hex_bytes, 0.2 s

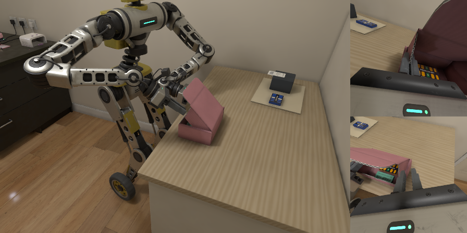R 37 449 707, 81 58 -6, 6 -19 -98, 16. L 150 517 894, 92 18 -35, -34 -6 -94, 2. Base. Camera 600, 1 56 83, 100 -2 0

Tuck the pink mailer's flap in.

8928C47AD94A6BF69BC83800800800800800800FFF800800800
